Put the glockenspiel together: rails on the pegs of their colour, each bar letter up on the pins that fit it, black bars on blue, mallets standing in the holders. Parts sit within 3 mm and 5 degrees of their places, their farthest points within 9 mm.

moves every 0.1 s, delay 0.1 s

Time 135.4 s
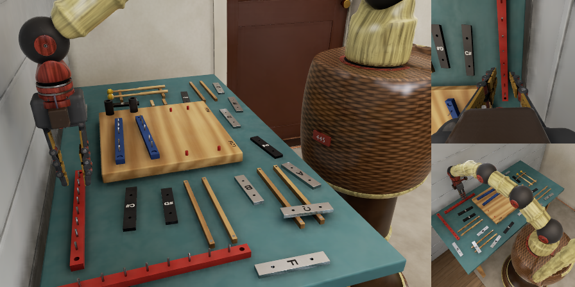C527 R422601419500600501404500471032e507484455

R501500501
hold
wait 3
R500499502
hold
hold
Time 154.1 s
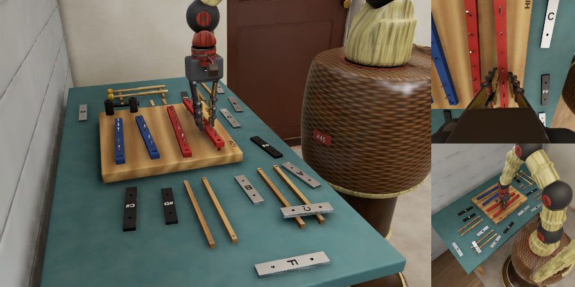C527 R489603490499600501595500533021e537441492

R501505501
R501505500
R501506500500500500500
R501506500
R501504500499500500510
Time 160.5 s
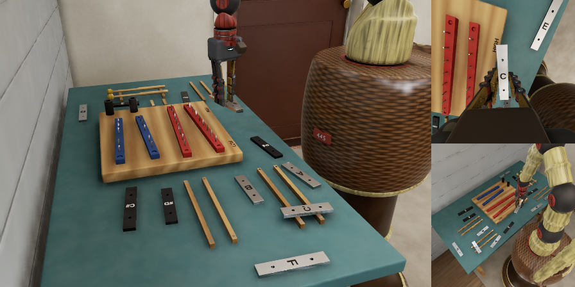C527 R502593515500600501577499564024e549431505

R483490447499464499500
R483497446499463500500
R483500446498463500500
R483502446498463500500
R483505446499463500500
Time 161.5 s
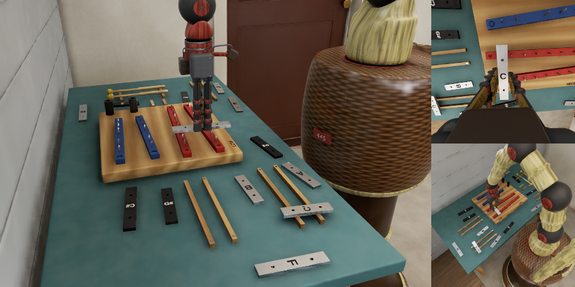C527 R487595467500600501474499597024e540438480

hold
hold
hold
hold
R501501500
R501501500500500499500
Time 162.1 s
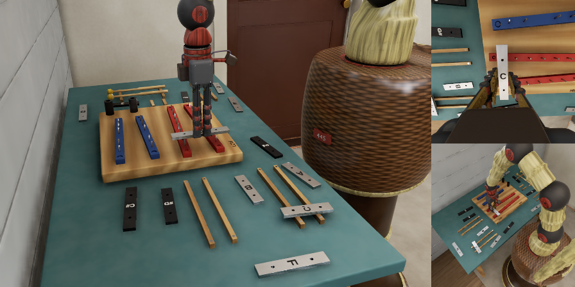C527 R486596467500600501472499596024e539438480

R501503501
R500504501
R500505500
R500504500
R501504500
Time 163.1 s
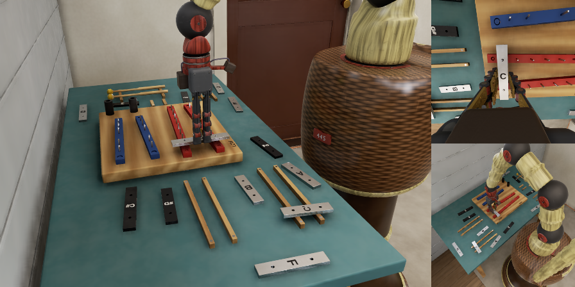C527 R486601466501600501472500596024e536442479

R501503501500500500507
hold
hold
hold
hold
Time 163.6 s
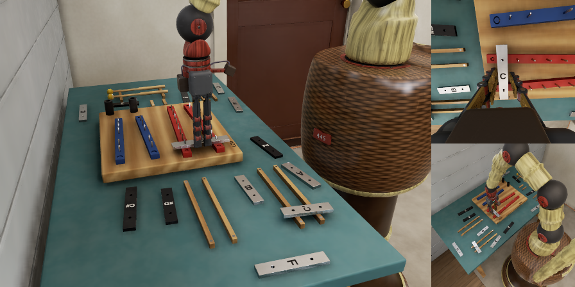C527 R486603467501600501472500596031e535443479

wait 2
R501492500500500501505
R501485499
R504477496
R509474491500501499500
R519478480
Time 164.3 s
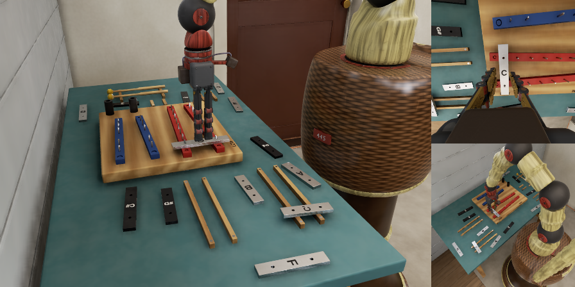C527 R488593464500600501473500596036e541437479

R529486470500502500500
R536493463500502500500
R537496461500502500500
R538500460499502500500
R538503459499502500500
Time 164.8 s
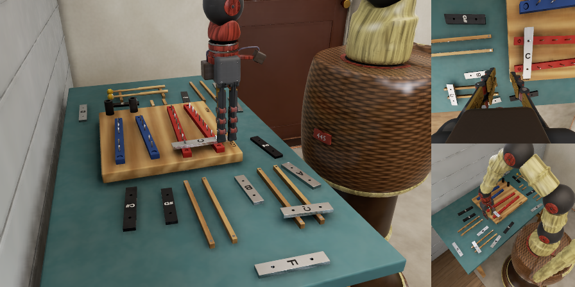C527 R507591444500600501477499597036e552432470

R539506460499502499500
R538508460499502499500
R538509460499502499500
R538510460499502500500
R537511460499502500500
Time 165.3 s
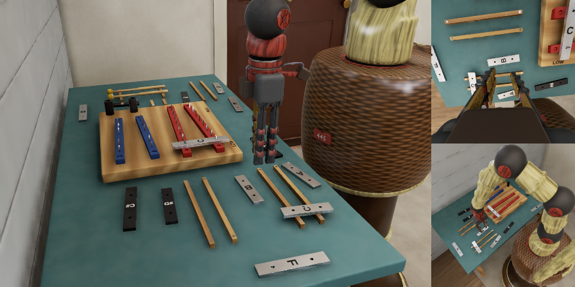C527 R524595425499600501480499598036e560433457

R537513461499502499500
R535513463499502499500
R531513467
R523509475498501500500
R515506485
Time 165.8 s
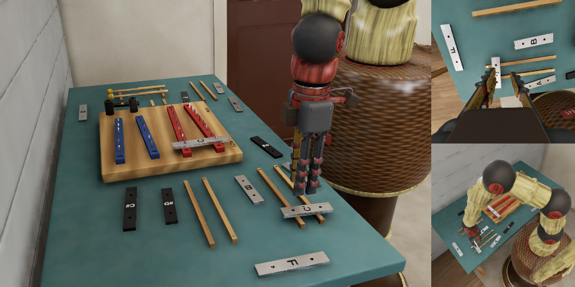C527 R541601407499600501482499598036e567438444

R506502493
R502501499
hold
hold
hold
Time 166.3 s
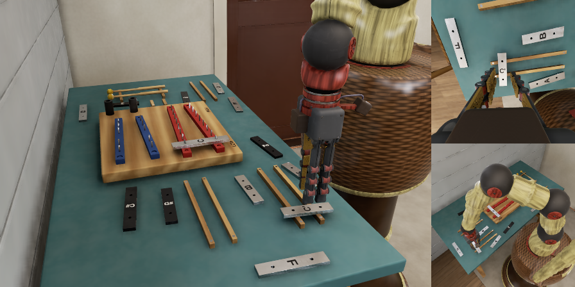C527 R542602405500600500482500598036e568439443

hold
hold
R500499502
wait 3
R500505500
R500511499
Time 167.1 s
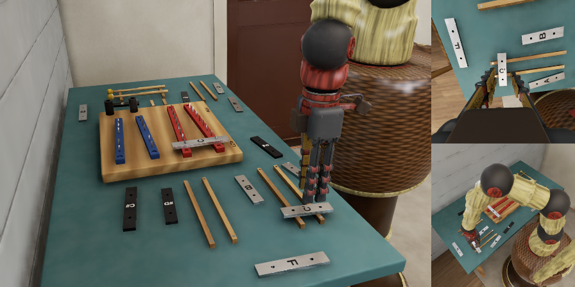C527 R542602405500600500483500598036e568439442

R500518500
R500520500
R500517501
R500511501
hold
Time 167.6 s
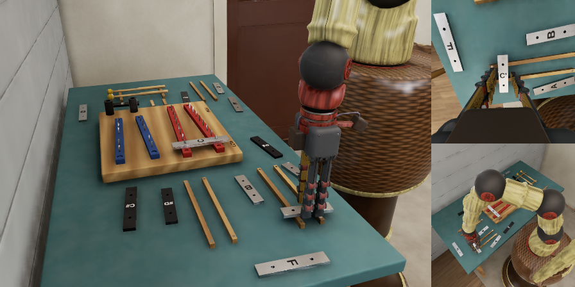C527 R542611405500600500482500598036e564446437

hold
R500499501
R500500501500501500479
hold
hold
hold
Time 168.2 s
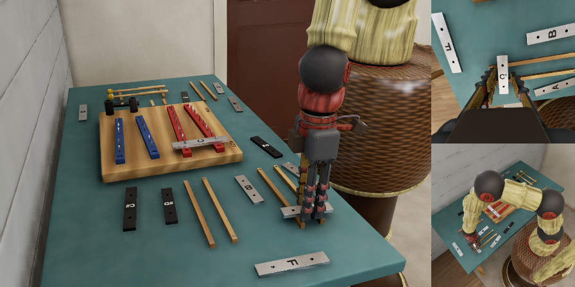C527 R542612405500600500483500599035e564446437

hold
hold
hold
hold
hold
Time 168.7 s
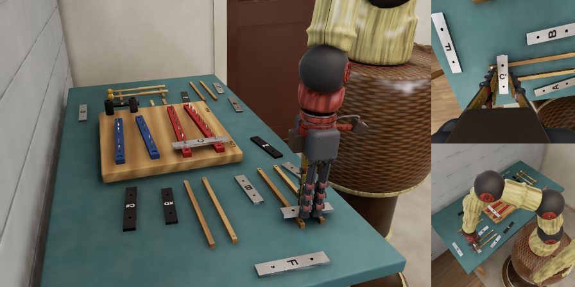C527 R542612405500600500483500599024e564446437

hold
R500492502
R499485504
R494479512500499500500
R488478522
R480478533
R476481542500499500500
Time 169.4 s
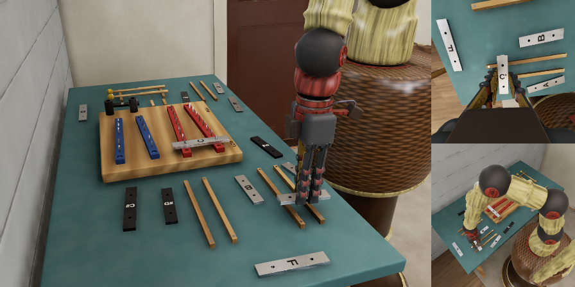C527 R539603411500600500482500598024e564438447

R473484547
R473485548501499500500
R472485547501499500500
R472485547
R472485547501499501500
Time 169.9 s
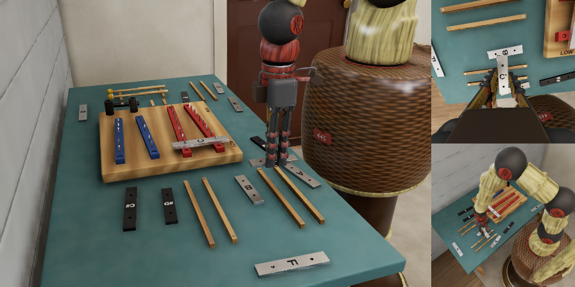C527 R524595434501600499481501598024e559432464

R473486548501498501500
R472488548
R472490548
R472493548502499501500
R471496548501498501500
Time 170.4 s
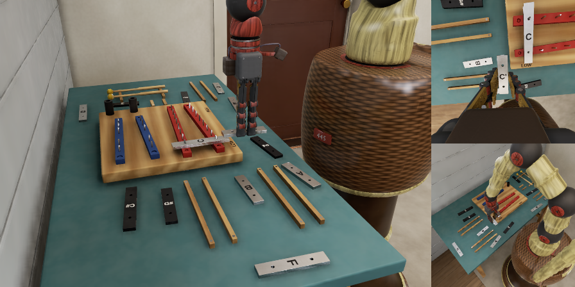C527 R510589458500600499479501598024e556428479

R471500549
R472501549501499500500
R472501549
R471501549502499501500
R471502549501498501500
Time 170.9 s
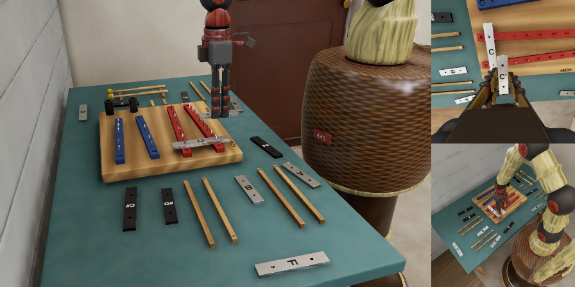C527 R495589483500600499477501597024e547431491

R471502548
R471503548501499501500
R472504548
R471504549501499501500
R471504548
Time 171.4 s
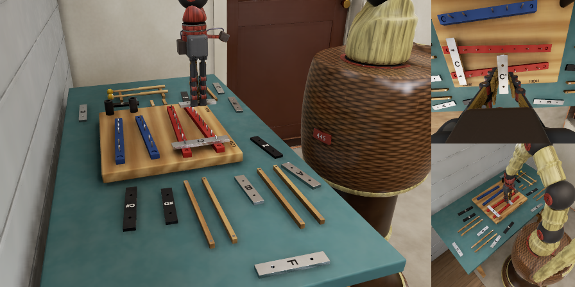C527 R480590508500600499475501597024e539436504

R474507544501498500500
R478509538
R485511526
R493511513
R498508504
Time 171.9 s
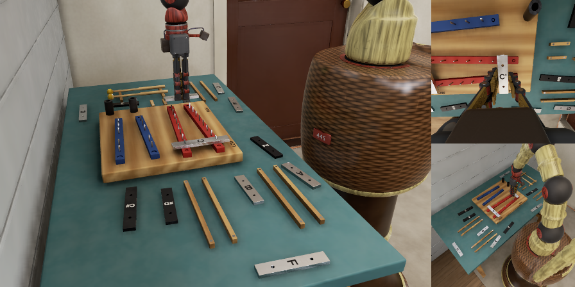C527 R469595527501600499473501596024e531444513

R500502501501500501500
hold
hold
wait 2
R501499499
R502499498
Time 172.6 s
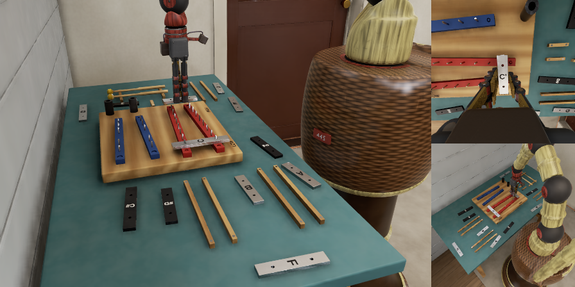C527 R469596528500600500473500596024e531444513

hold
hold
hold
R501500500
hold
R501501500
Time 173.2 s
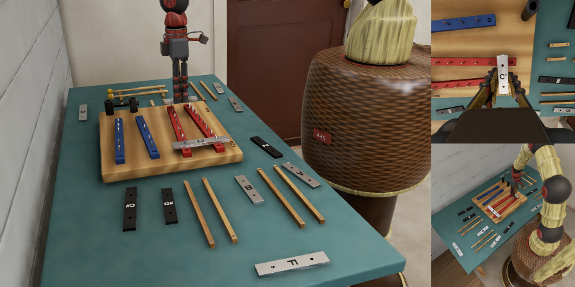C527 R469596527500600500473500596024e531444513

R501503500
R501504500
R501504500
R501503500
R501504500
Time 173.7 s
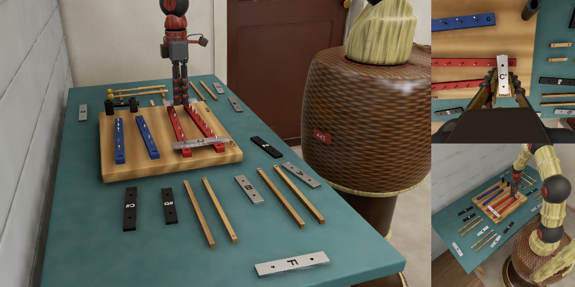C527 R469599527500600500473500596024e529446513

R501504500
R502504499
R502504499
R501504500
R501504500
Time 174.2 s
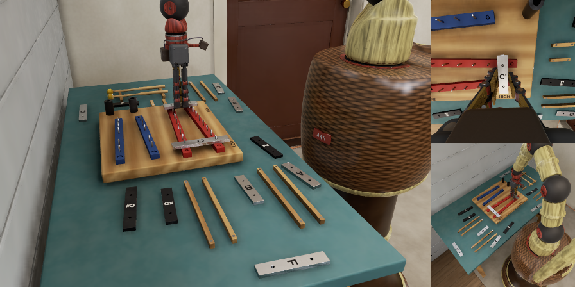C527 R469601527500600500473500596024e528448514

R501504500
R501503500500500500510
R501501500500500500507
hold
hold
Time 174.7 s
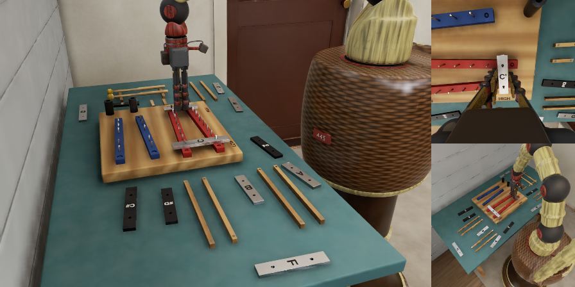C527 R469603527500600500473500596025e527449514

hold
hold
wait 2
R501492500500500500505
R501484501
R502475505500497500500
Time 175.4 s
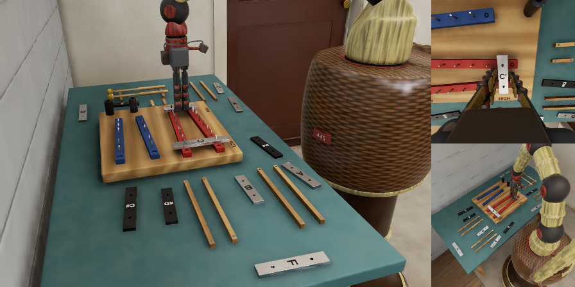C527 R469601528500600500473500596031e529447514

R507473512500493500500
R512478527500486500500
R517487540500479500500
R520493549500474500500
R522497552500472500500
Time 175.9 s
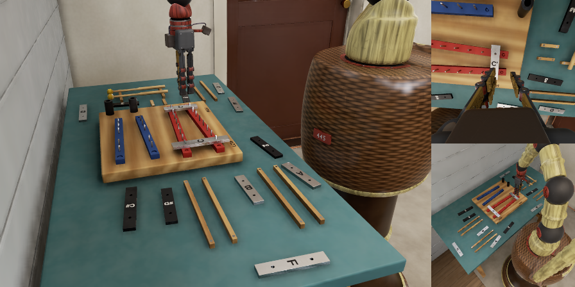C527 R473591540499600500451500587036e536441521

R522501554500472500500
R522505554501472500500
R522508553501471500500
R522510552501471500500
R521511553501472500500
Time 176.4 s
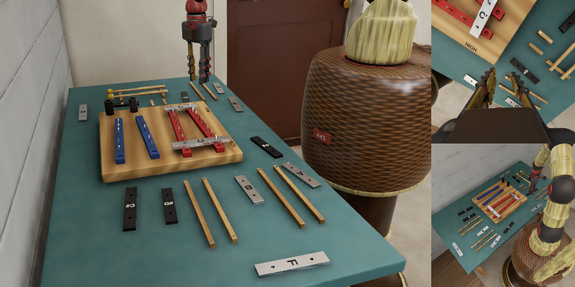C527 R485594571500600499412500547036e541444537

R521513552501472500500
R521514552501472500500
R521515552501473500500
R520515550501474500500
R518514545501476501500
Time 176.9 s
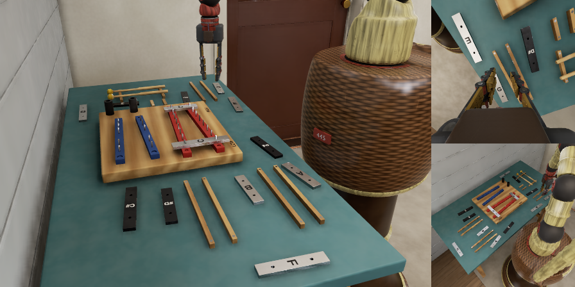C527 R495600595500600499400500505036e544452553

R513511533501482501500
R509507520502489500500
R504503509502495500500
R501500502501498500500
hold
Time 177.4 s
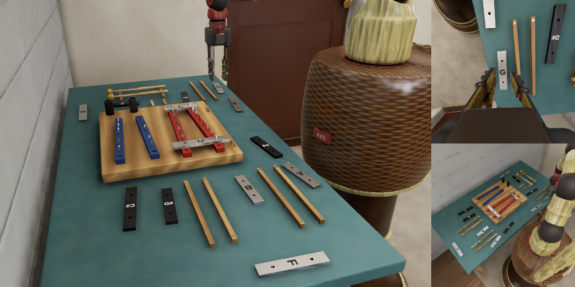C527 R500605608500600500402500482036e546456559

R501500499
R501501500
R502505500
R502510501
R502517500
